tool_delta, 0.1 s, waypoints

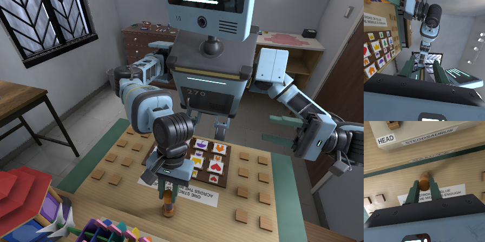R -29 472 243, -7 97 -24, -96 1 30, 25. L 236 309 342, -96 0 29, 6 -98 17, 46. Base. Camera 1434, 1 64 77, 100 -2 0

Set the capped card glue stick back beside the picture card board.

R497500509500502500525 L500500500500501500500 B500500500
